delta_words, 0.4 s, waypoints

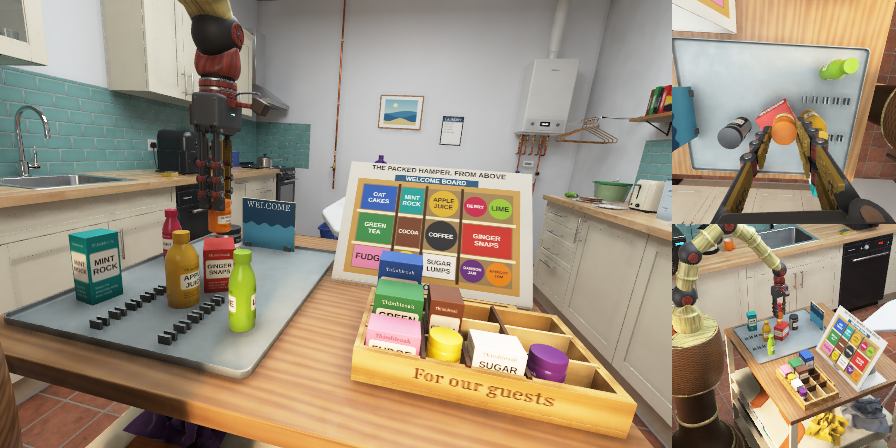R -215 99 600, -1 100 0, -14 0 -99, 38. Base. Camera 288, 1 22 97, 100 -7 0

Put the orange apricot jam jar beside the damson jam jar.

R right 136 up 12 near 67 cw 1 close 6 B500500500
